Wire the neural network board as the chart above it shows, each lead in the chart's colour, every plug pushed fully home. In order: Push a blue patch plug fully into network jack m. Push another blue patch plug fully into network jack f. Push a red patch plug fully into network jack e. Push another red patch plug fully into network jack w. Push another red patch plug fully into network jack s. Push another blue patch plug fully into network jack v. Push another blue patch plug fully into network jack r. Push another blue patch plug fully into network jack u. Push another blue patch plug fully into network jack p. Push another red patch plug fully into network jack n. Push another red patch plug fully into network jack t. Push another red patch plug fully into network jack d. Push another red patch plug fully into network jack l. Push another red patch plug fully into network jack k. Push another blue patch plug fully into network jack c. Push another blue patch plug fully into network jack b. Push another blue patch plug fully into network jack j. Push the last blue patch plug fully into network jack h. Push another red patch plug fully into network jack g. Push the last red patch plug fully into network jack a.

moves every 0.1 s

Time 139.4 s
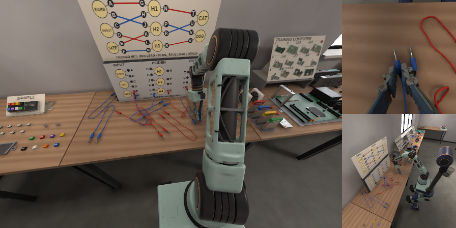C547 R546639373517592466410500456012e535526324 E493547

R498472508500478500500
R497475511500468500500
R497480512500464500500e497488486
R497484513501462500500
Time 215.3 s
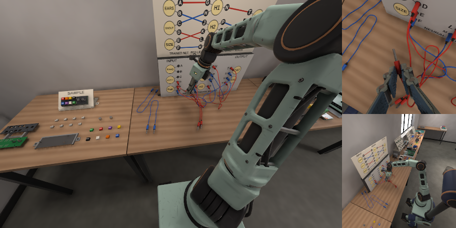C547 R531604395479596519569501572013e556512297 E493547

R541498529500532499500
R538501534500532499500
R532506538500531499500
R526511539501529499500
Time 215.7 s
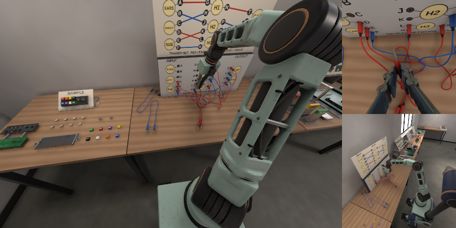C547 R547606410491596526595501531013e555516305 E493547

R517514537501522499500
R508515531501512499500
R503513524501505499500
R500510517
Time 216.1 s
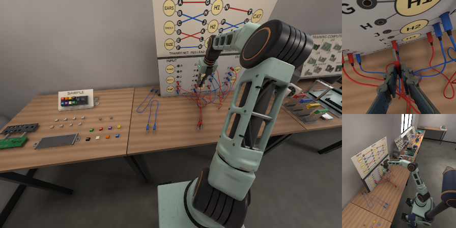C547 R551611422496596528599500514013e554523316 E493547

R499506509
R499502503
hold
hold
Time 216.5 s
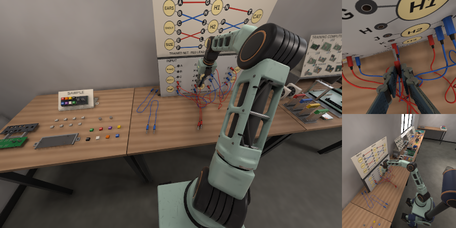C547 R551613424496596528599500515013e554525318 E493547

hold
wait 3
R499500506
R499501511500501500500
R499502511
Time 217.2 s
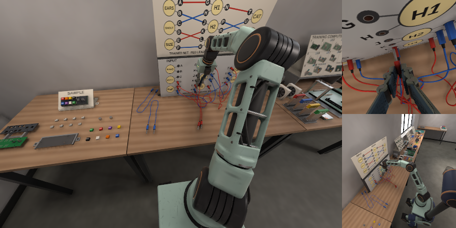C547 R550613426496596528599500514013e554527320 E493547

R499500509
R498500509
R498500510
R499500510501500500500
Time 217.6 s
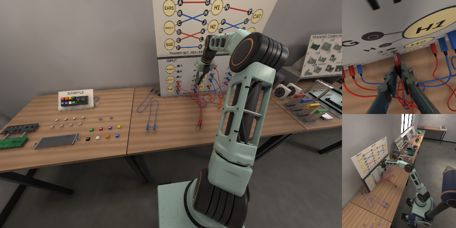C547 R550613431496596528599500514013e553530324 E493547

R499500511502500500500
R499500512502500500500
R498500514502500500500
R498499513
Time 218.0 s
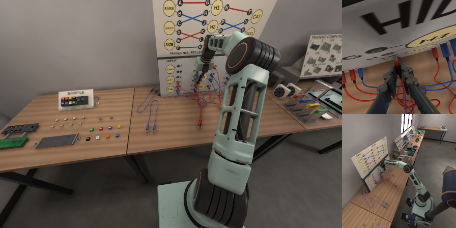C547 R549613434496596528599500514013e553533327 E493547

R498499516
R498500515
R499500511
R499500507
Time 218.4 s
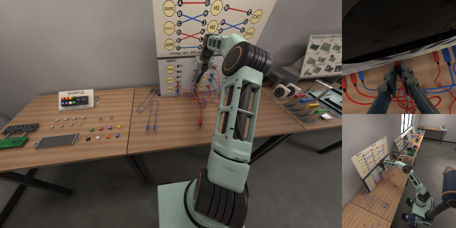C547 R549613437496596528599500514012e552536331 E493547

R500500504502500500513
R500500502501500500500
R500500501
R500500498500501500500
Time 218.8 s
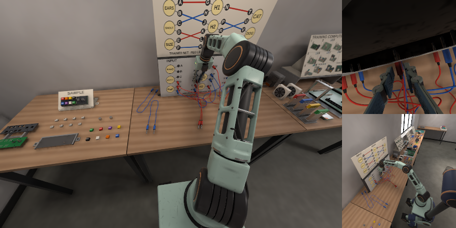C547 R549613436496596528599499514026e552535329 E493547

R501499499
hold
hold
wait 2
R501491492e506492492
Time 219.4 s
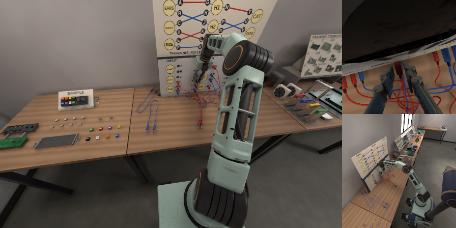C547 R549613436497596528599499514026e552535329 E493547

R503483481500499500500e507481481
R505482466500495500500e508471468
R503489456500489500500
R494497453501477501500
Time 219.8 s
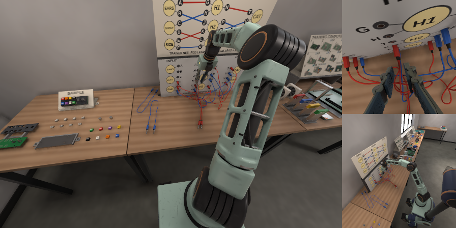C547 R550607426495596529598499519026e556524316 E493547

R481503455501466501500
R473507462500461501500
R469507467500460501500
R467508470500460501500
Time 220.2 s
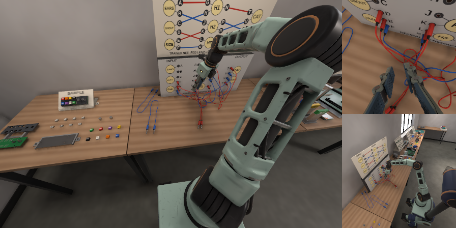C547 R540609406479595523572499570026e561518305 E493547

R465508471500459501500e516508500
R465508472500460502500
R466509472499461502500
R465508473499461502500
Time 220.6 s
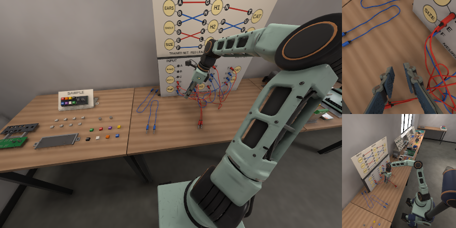C547 R525612393468595506518499598026e567521306 E493547

R463508474500460502500
R464509474500460502500
R463510473499460501500
R464510474499461501500
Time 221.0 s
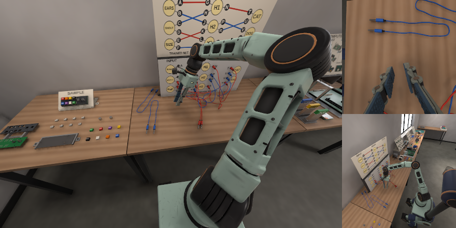C547 R508616381469594486458500591026e567527314 E493547

R465510475499461501500
R465511475499460501500
R466512476499461501500
R466514475498461501500
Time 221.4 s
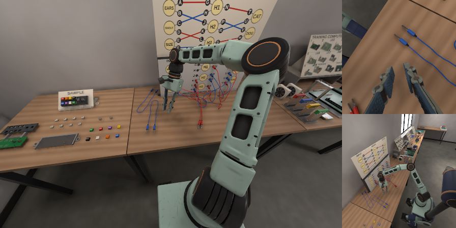C547 R493621370482593469413500550026e559534326 E493547

R467516476498462501500e475520526
R469519478499468501500e475519523
R474522481500477500500
R482522487500487500500
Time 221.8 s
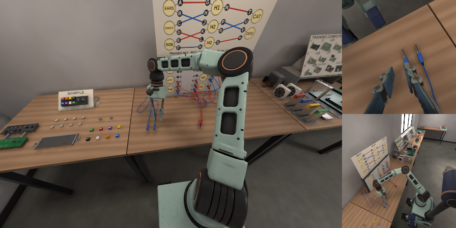C547 R479630360499593462400500503026e548543336 E493547

R490519493
R496512497500499501500
hold
hold
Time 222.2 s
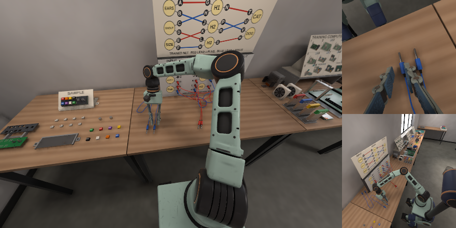C547 R477635358501592462400500498026e546545338 E493547

hold
hold
R496505501
R493512503
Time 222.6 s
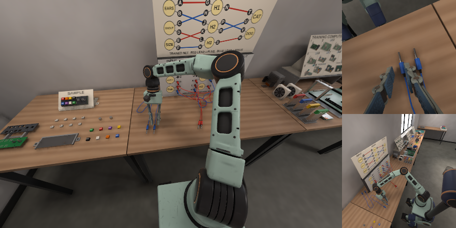C547 R476636359500592462400500499026e545546338 E493547

R495516503
R497516501
R499512500
R500508500500501500474
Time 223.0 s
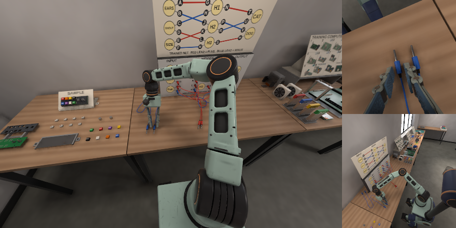C547 R474642359500592462400500499026e544549340 E493547

hold
hold
hold
hold
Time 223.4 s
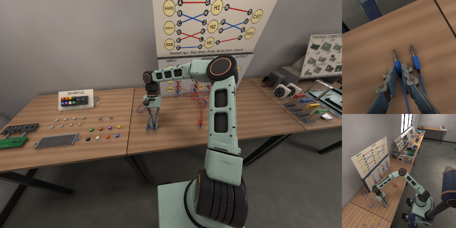C547 R474643359500592462400500500013e544549340 E493547

hold
R500498500
R500489501
R501478502500501500500
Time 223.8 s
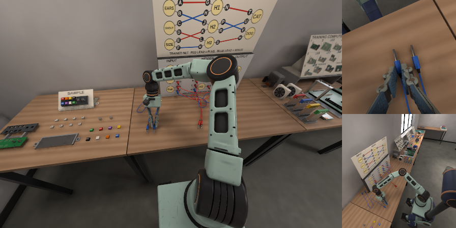C547 R474641359500592462400500500013e544548340 E493547

R504468505500511500500
R506463509500522499500
R509466513500531500500e520480482
R510471515499537500500
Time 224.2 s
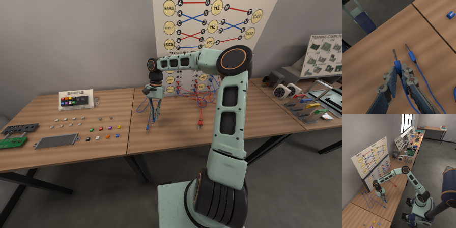C547 R477627363489593464404500529013e550540333 E493547

R512476517499539500500
R514479519499539500500
R516481520500538500500
R518483522500538500500
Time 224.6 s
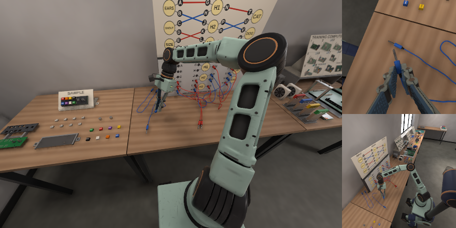C547 R482618370472592474432500573013e558530322 E493547

R519485522500538500500
R520486523500539500500
R521487522500539500500
R521488522500538499500
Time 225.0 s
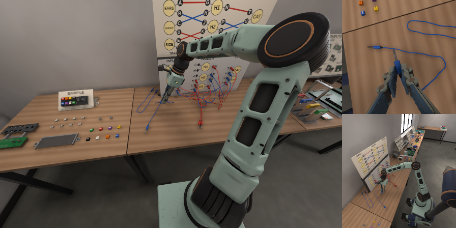C547 R492611381462592497492500600013e559520309 E493547

R521489523500538499500
R521489523500539500500
R522489523500538500500e485486482
R522490523500538499500e483488486
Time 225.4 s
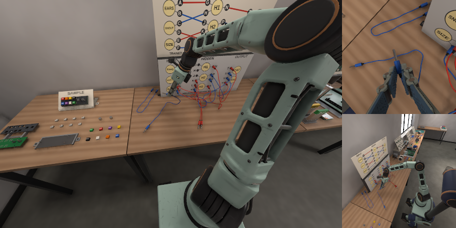C547 R501606390466592516543500590013e553513300 E493547

R521491524500538499500
R520491525500539500500
R520492527500539500500
R518495528500536500500
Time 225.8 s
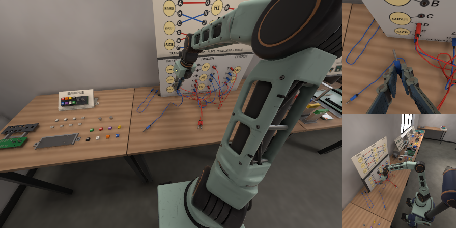C547 R510602401480593532586501551013e545510298 E493547

R515497531500529499500
R512500531500519499500
R507504527501509500500
R502505519501502500500
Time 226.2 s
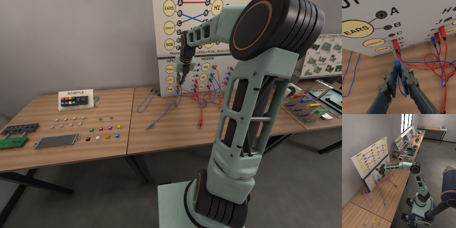C547 R516601414494593536599500516013e541514307 E493547

R500503510
hold
hold
hold
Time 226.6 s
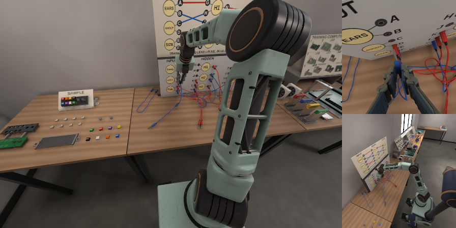C547 R516603418494593537599500515013e541515309 E493547

R499499506501502500500
R498499512502503500500
R498500512
R499500509501501500500
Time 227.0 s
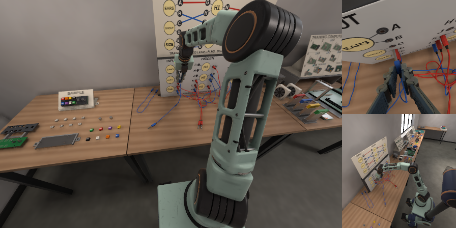C547 R516602421495592539599500513013e540517312 E493547

R499500509
R498500510
R498500511501500500500
R498500511502500501500
